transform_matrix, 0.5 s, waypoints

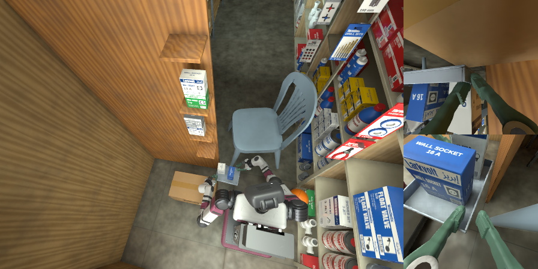R 412 133 270, -21 72 -67, 98 13 -17, 22. L 301 318 267, 70 -31 -64, 23 95 -21, 3. Camera -106 174 1888, 43 19 -88, 21 -97 -11
right matrix: 0.037 0.977 -0.210 0.412 0.687 0.128 0.715 0.133 0.725 -0.171 -0.667 0.270; gripper: 0.022
left matrix: -0.673 0.230 0.703 0.301 -0.002 0.950 -0.312 0.318 -0.739 -0.211 -0.639 0.267; gripper: 0.003

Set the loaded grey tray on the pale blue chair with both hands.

right matrix: 0.036 0.977 -0.208 0.412 0.688 0.126 0.714 0.134 0.724 -0.169 -0.668 0.268; gripper: 0.000
left matrix: -0.671 0.230 0.705 0.301 -0.007 0.949 -0.316 0.318 -0.741 -0.217 -0.635 0.267; gripper: 0.000
